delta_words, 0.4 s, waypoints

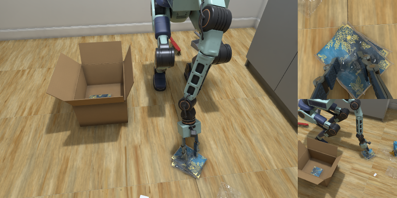R 210 901 520, 13 91 -39, -94 -1 -34, 46. Camera 951, 0 70 71, 100 0 0

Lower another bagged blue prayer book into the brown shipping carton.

R right 1 up 5 away 8 tipaway 1 cw 1 open 40
